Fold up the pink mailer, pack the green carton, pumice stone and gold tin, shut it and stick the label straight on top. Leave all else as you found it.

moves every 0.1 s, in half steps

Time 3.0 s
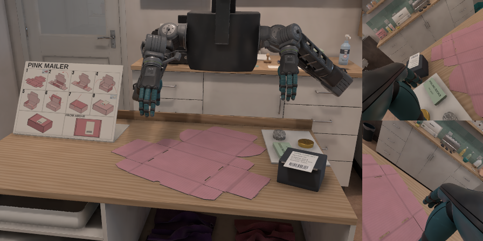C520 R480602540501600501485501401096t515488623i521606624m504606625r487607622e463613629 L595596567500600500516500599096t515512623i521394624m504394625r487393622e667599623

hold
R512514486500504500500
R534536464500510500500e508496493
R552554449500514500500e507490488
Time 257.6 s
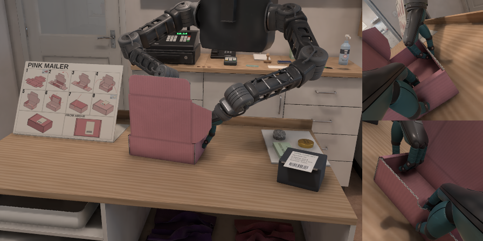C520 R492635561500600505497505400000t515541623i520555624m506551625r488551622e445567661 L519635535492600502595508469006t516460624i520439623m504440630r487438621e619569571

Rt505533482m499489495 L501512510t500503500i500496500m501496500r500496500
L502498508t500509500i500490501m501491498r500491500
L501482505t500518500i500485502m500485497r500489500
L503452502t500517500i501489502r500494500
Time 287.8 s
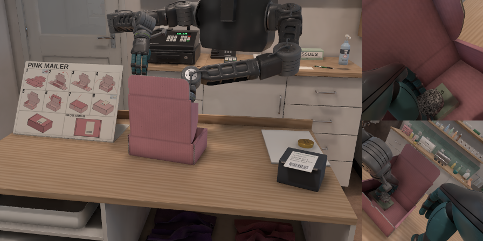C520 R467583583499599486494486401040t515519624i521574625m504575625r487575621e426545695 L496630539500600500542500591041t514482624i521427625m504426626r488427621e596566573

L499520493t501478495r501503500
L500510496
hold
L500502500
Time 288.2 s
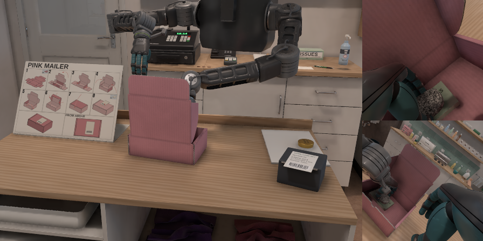C520 R467583583499599486494486401040t515519624i521574625m504575625r487575621e426545696 L496634537500600500542500591041t514482624i521427625m504426626r488427622e596567573

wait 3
Lt500489498i500506499m500504499r500502500
Lt500501500i500501500m500501500r500501500
Lt500502500i500498500m500498500r500498500
Lt500503500i500495500m500495500r500495500
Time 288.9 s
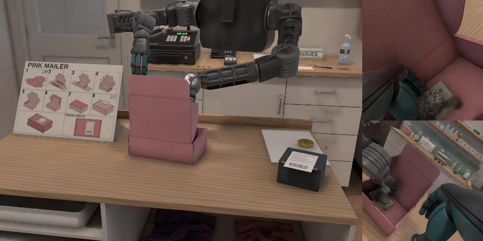C520 R467583583499599486494486401040t515519624i521574625m504575625r487575621e426545696 L496634537500600500542500591045t514485624i521426626m504426626r488427622e596567573

Lt500508500i500488500m500488500r500488500
Lt500512500i500486500m500487500r500486500
Lt501508500i500491500
hold
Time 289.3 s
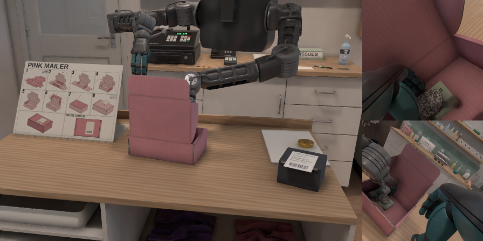C520 R467583583499599486494486401040t515519624i521574625m504575625r487575621e426545696 L496634538500600500542500591068t515495624i521412626m504412626r488412622e596567573

Lm500498499
hold
L502478508
L506436522t500499500
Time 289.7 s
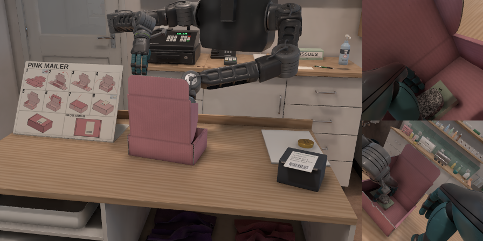C520 R467583583499599486494486401040t515519624i521574625m504575625r487575621e426545696 L496633538500600500542500591070t515496624i521412626m504411625r488411622e596567573

L512404535e528466479
L520398546e532458477
L536416558m500501500
L556438567
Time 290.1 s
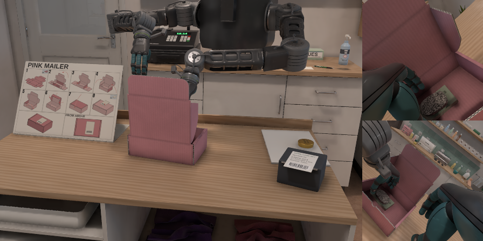C520 R467583583499599486494486401040t515519624i521574625m504575625r487575621e426545696 L500614547500600499542501591069t515495624i521412626m504411625r488411622e603560569

L578462570
L591480566
L603496550e595494499
L610508526501502498500e605490505
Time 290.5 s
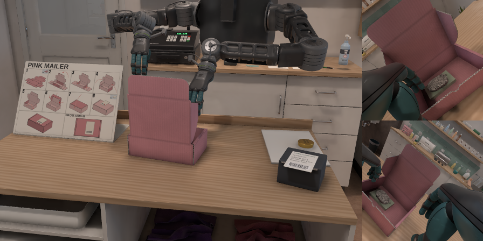C520 R467583583499599486494486401040t515519624i521574625m504575625r487575621e426545696 L517608559499600500542501591069t515495624i521412626m504411625r488411622e619559568

L614516505e615488513
L615522496501504498500
L615522492
L614522489503502499500
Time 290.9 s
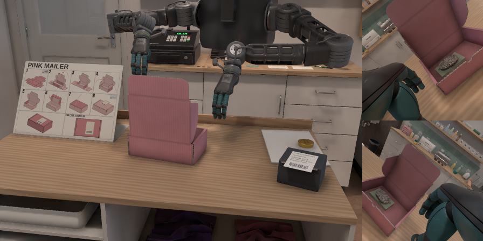C520 R467583583499599486494486401040t515519624i521574625m504575625r487575621e426545696 L540612559500600499544501590069t515495624i521412626m504411625r488411622e643557572

L614520486503502499500
L613522488
L613522488500502500500
L613522488500502500500
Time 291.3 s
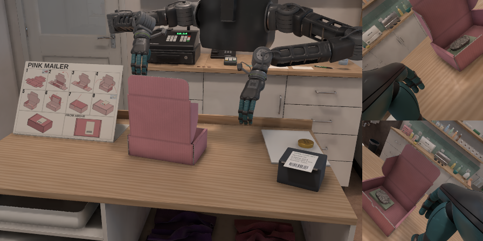C520 R467583583499599486494486401040t515519624i521574625m504575625r487575621e426545696 L563616556500600500545500589069t515495624i521412626m504411625r488411622e665551583

L614522486500502500500
L613522488500502500500
L614522489500504500500
L614522489
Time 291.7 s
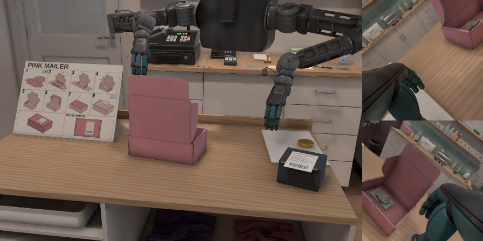C520 R467583583499599486494486401040t515519624i521574625m504575625r487575621e426545696 L586621554500600500547500588069t515495624i521412626m504411625r488411622e681541598

L613522488
L611524487
L600522490e529466558
L581518491
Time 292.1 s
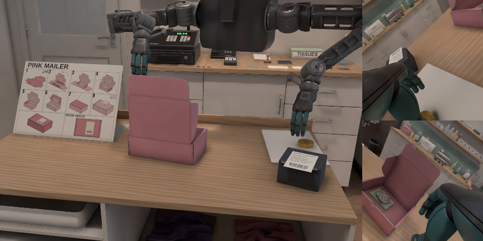C520 R467583583499599486494486401040t515519624i521574625m504575625r487575621e426545696 L608625551500600500548500588069t515495624i521412626m504411625r488411622e690531611

L550512494
hold
L504502500
L500500500
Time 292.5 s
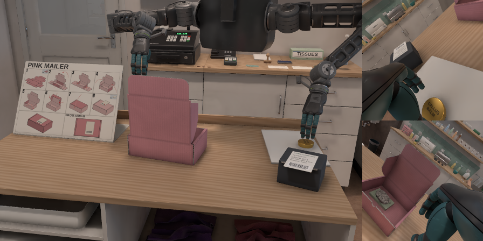C520 R467583583499599486494486401040t515519624i521574625m504575625r487575621e426545696 L614627551500600500547500588069t515495624i521412626m504411625r488411622e691530615

hold
L500502500
L497520501
L496538502
L496544502
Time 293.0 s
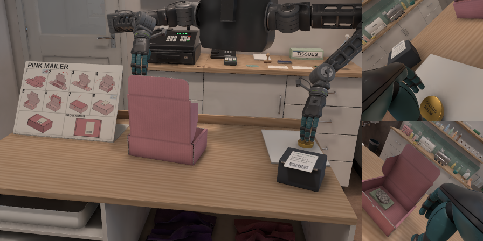C520 R467583583499599486494486401040t515519624i521574625m504575625r487575621e426545695 L614631551500600500547500588069t515495624i521412626m504411625r488411622e690531613

L499538502
L501526498
L500518500
hold
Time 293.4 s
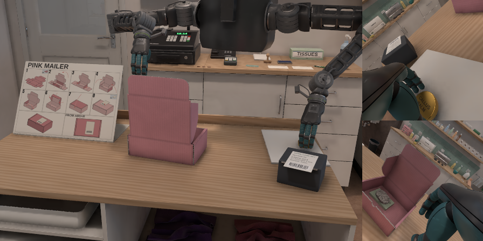C520 R467583583499599486494486401040t515519624i521574625m504575625r487575621e426545695 L614637551500600500547500588069t515495624i521412626m504411625r488411622e689534610

hold
hold
Lt500494500i500505500m500506500r499505500
Lt500488500i500511500m500512500r499511500
Lt500488500i500511500m500512500r500511500
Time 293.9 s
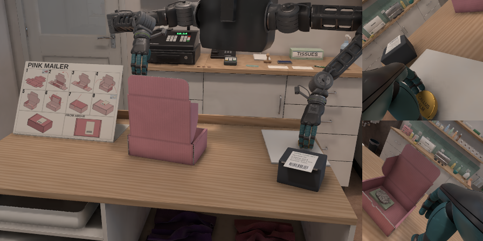C520 R467583583499599486494486401040t515519624i521574625m504575625r487575621e426545696 L614637551500600500547500588062t515492624i521415626m504415625r487414622e689534610

Lt500489500i500512500m500512500r500512500
Lt500501500i500501500m500499500r500505500
Lt500491499i500503499m500500499
Lt501482497i499507498m500502498
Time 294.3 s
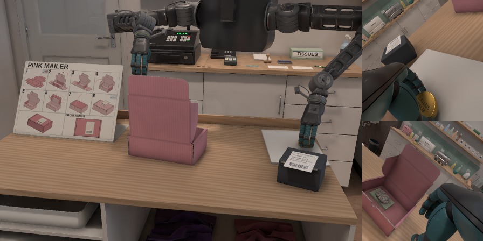C520 R467583583499599486494486401040t515519624i521574625m504575625r487575621e426545696 L614637551500600500547500588051t515487625i521422626m504421625r487426622e689534610

Lt501478496i499511498m500506499
Lm500507499
Lt501479496i500514498m500510499r500503500
hold
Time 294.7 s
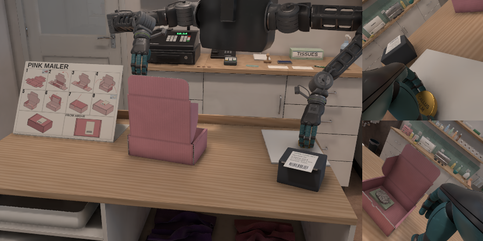C520 R467583583499599486494486401040t515519624i521574625m504575625r487575621e426545696 L614637551500600500547500588048t515484624i521422625m504421625r487427622e689534610

hold
hold
L490460501
L475426504
L444424505
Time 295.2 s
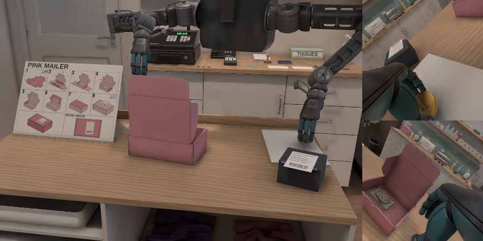C520 R467583583499599486494486401040t515519624i521574625m504575625r487575621e426545696 L612630551500600500547500588048t515484624i522422625m503421626r487429622e690532612

L414450509501502498500
L393470510
L390478511500504500500
L391480509500504500500
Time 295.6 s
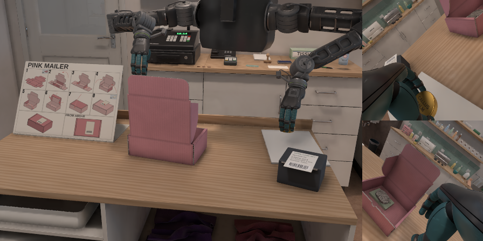C520 R467583583499599486494486401040t515519624i521574625m504575625r487575621e426545696 L596622553500600500548499588048t515484624i522423625m503421626r487429622e685538603

L391478509500506500500
L391480509500508500500
L391480509500508500500e429538430
L391480509500508500500
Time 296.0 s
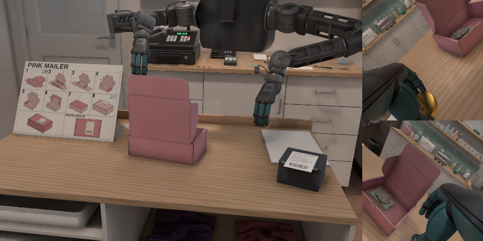C520 R467583583499599486494486401040t515519624i521574625m504575625r487575621e426545695 L574618555500600500552499585048t515484624i522423625m503421626r487429622e673547588

L391478509499508502500
L391480509499508502500
L392480512500508500500
L391480509500508500500e403522452
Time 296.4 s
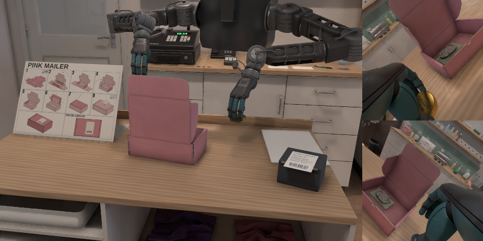C520 R467583583499599486494486401040t515519624i521574625m504575625r487575621e426544695 L549614558500600500557500582048t515484624i522423625m503421626r487429622e655554577

L391480509500508500500e400514457
L393480510500506500500e396512464
L393480510500506500500e396514473
L390484504499506502500e395508479
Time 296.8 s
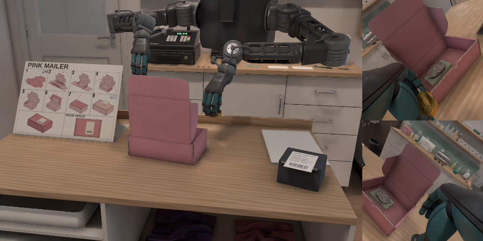C520 R467583583499599486494486401040t515519624i521574625m504575625r487575621e426545695 L527610560501600501561499579048t515484624i522423625m503421626r487429622e634557569

L390490499499506502500
L390498490
L392502484
L392508480
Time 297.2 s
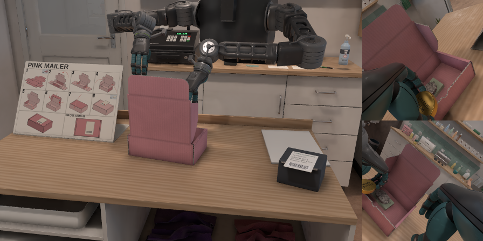C520 R467583583499599486494486401040t515519624i521574625m504575625r487575621e426545695 L505609558500600500563499578048t515484624i522423625m503421626r487429622e612558567

L393510478e396500512
L395518475i498513498m501510497e397498519
L401526471
L421552469
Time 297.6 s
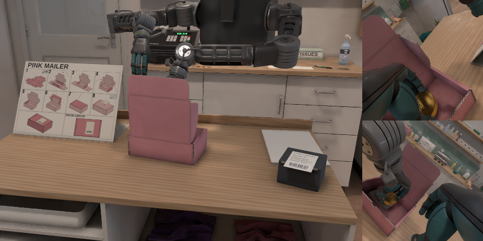C520 R467582583499599486494486401040t515519624i521574625m504575625r487575621e426545695 L484612553501600500563499578048t515485624i521423625m504422625r487429622e591559571

L443576467
L467586470
L481578473
L491568479
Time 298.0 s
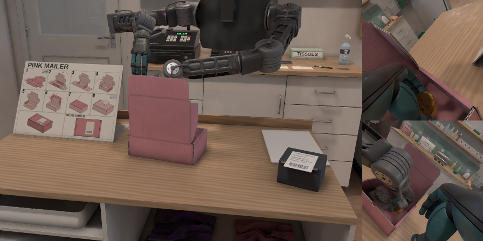C520 R467583583499599486494486401040t515519624i521574625m504575625r487575621e426545695 L475627548500600501563499578048t515485624i520423625m504422625r487429622e580564578

L497558485
L499544493e490510510
L500534496
L499518495
